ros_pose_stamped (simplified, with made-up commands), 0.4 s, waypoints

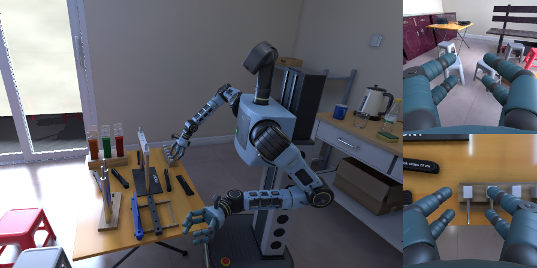R 405 -438 535, 45 13 -88, 27 -96 0, 46, tips 19 -31 131, 19 31 131, -19 31 131, -19 -31 131. L 337 354 687, 78 62 -7, 62 -78 0, 35, tips 19 26 131, 19 -26 131, -19 -26 131, -19 26 131. Base. Camera 390 944 1303, -10 -91 -40, -99 8 6
right_pose: {position: {x: 0.4047, y: -0.4376, z: 0.5350}, orientation: {x: -0.961, y: -0.132, z: -0.241, w: 0.034}}
right_gripper: {position: 0.0461}
right_thumb: {thumb_x: 0.0186, thumb_y: -0.0313, thumb_z: 0.1313}
right_index: {index_x: 0.0186, index_y: 0.0310, index_z: 0.1313}
right_middle: {middle_x: -0.0186, middle_y: 0.0308, middle_z: 0.1314}
right_ring: {ring_x: -0.0186, ring_y: -0.0312, ring_z: 0.1313}
left_pose: {position: {x: 0.3365, y: 0.3537, z: 0.6869}, orientation: {x: -0.690, y: -0.239, z: -0.645, w: 0.226}}
left_gripper: {position: 0.0354}
left_thumb: {thumb_x: 0.0186, thumb_y: 0.0255, thumb_z: 0.1307}
left_index: {index_x: 0.0186, index_y: -0.0261, index_z: 0.1308}
left_middle: {middle_x: -0.0186, middle_y: -0.0259, middle_z: 0.1306}
left_ring: {ring_x: -0.0186, ring_y: 0.0263, ring_z: 0.1309}
base: {forward: 0.0000, left: 0.0000, turn_left: 0.000}

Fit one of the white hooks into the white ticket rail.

right_pose: {position: {x: 0.4053, y: -0.4359, z: 0.5299}, orientation: {x: -0.961, y: -0.132, z: -0.241, w: 0.034}}
right_gripper: {position: 0.0327}
right_thumb: {thumb_x: 0.0186, thumb_y: -0.0238, thumb_z: 0.1308}
right_index: {index_x: 0.0186, index_y: 0.0232, index_z: 0.1303}
right_middle: {middle_x: -0.0186, middle_y: 0.0230, middle_z: 0.1305}
right_ring: {ring_x: -0.0186, ring_y: -0.0234, ring_z: 0.1304}
left_pose: {position: {x: 0.3368, y: 0.3539, z: 0.6868}, orientation: {x: -0.691, y: -0.240, z: -0.644, w: 0.225}}
left_gripper: {position: 0.0353}
left_index: {index_x: 0.0186, index_y: -0.0264, index_z: 0.1307}
left_middle: {middle_x: -0.0186, middle_y: -0.0260, middle_z: 0.1305}
left_ring: {ring_x: -0.0186, ring_y: 0.0264, ring_z: 0.1309}
base: {forward: -0.0001, left: 0.0000, turn_left: 0.000}
